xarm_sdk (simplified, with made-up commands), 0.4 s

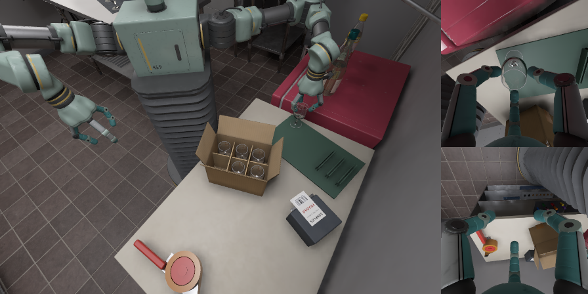R 390 -184 260, 2 21 -98, -35 92 19, 75, tips 0 -45 146, 40 23 146, -39 23 146. L 209 536 127, 0 0 -100, 58 82 0, 52, tips 0 34 147, 29 -17 147, -29 -17 147. Base. Camera 800 198 754, -55 -2 -83, 5 100 -6
right.set_servo_cartesian([390.4, -183.6, 260.4, 169.1, 5.1, -160.0])
right.set_gripper_position(447)
right.move_thumb(0.0, -45.2, 146.4)
right.move_index(39.5, 22.5, 146.4)
right.move_middle(-39.4, 22.7, 146.4)
left.set_servo_cartesian([209.1, 535.6, 127.1, -179.9, 0.0, 144.8])
left.set_gripper_position(310)
left.move_thumb(0.0, 33.7, 146.6)
left.move_index(29.3, -17.0, 146.8)
left.move_middle(-29.4, -17.2, 146.6)
base.move(0.0, 0.0, 0.0)

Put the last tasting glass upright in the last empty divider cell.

right.set_servo_cartesian([390.4, -183.5, 260.4, 169.1, 5.1, -160.0])
right.set_gripper_position(450)
right.move_index(39.7, 22.3, 146.3)
right.move_middle(-39.8, 22.4, 146.3)
left.set_servo_cartesian([209.4, 535.9, 125.6, -180.0, 0.0, 144.8])
left.set_gripper_position(253)
left.move_thumb(0.0, 28.7, 146.6)
left.move_index(24.3, -14.0, 146.8)
left.move_middle(-25.4, -14.2, 146.6)
